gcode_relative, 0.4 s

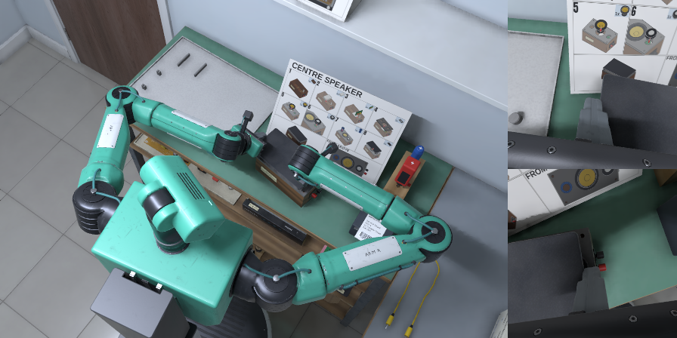R 482 -221 133, 30 -14 -95, -35 -94 3, 0. L 561 -9 133, 73 -22 -65, -31 -95 -2, 0. Base. Camera -238 -324 1506, 43 19 -88, 41 -91 1

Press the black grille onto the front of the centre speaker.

T1 G91 G1 X0.5 Y-10.7 Z-13.5 A-0.2 B0.1 C0.6 S0.0
T2 G91 G1 X0.9 Y-10.5 Z-13.8
